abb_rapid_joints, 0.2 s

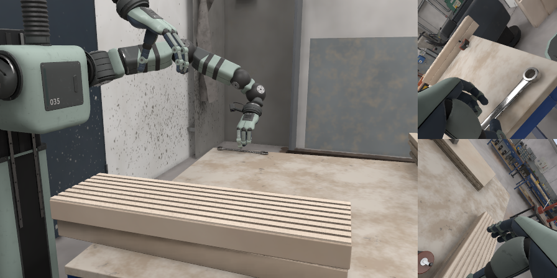R joints 152 23 55 98 63 -20 -17, 520 -131 1116, 0 0 -100, 100 0 0, 81, tips 13 -10 103, 18 89 104, 3 90 105, -11 90 102. L joints 110 46 30 61 17 -69 -129, 527 359 832, 0 -8 -100, -5 100 -8, 16, tips 14 -19 91, 14 -59 92, 5 -36 63, -9 -34 56. Torso joints 659. Camera 913 -799 1152, -39 89 -23, 92 40 -1
T_ROB_R: MoveAbsJ [152.5,23.2,55.0,98.3,62.6,-19.6,-17.3], vmax, fine, tool0;
T_ROB_R: g_MoveTo 80.6;
T_ROB_R: Set_thumb [12.5,-10.3,103.3];
T_ROB_R: Set_index [17.8,89.0,104.3];
T_ROB_R: Set_middle [3.3,89.6,105.3];
T_ROB_R: Set_ring [-10.6,89.9,102.2];
T_ROB_L: MoveAbsJ [110.1,46.4,30.0,60.5,17.1,-68.5,-128.6], vmax, fine, tool0;
T_ROB_L: g_MoveTo 15.8;
T_ROB_L: Set_thumb [13.7,-19.4,90.8];
T_ROB_L: Set_index [13.9,-59.3,91.9];
T_ROB_L: Set_middle [5.4,-36.2,62.5];
T_ROB_L: Set_ring [-8.7,-34.1,55.5];
Set_torso [658.8];

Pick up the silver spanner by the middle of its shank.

T_ROB_L: MoveAbsJ [108.6,45.5,30.4,59.2,16.2,-69.2,-128.8], vmax, fine, tool0;
T_ROB_L: g_MoveTo 15.9;
T_ROB_L: Set_thumb [13.8,-19.1,90.9];
T_ROB_L: Set_index [13.7,-59.4,91.9];
T_ROB_L: Set_middle [5.4,-36.2,62.6];
T_ROB_L: Set_ring [-8.7,-34.1,55.6];
